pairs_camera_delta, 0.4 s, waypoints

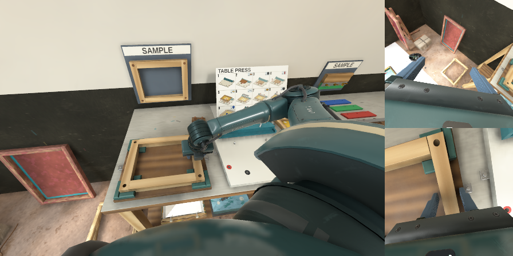R 15 116 581, -3 49 87, 99 -9 9, 50. L -514 203 49, -54 15 83, 75 -37 55, 110. Base. Head -37 41. Camera 505, 0 -75 -66

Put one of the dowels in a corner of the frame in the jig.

R: position x=+2 y=-44 z=-30 grip=-22 | L: position x=+0 y=+0 z=+0 | base forward=+0 left=+0 turn_left=+0.0
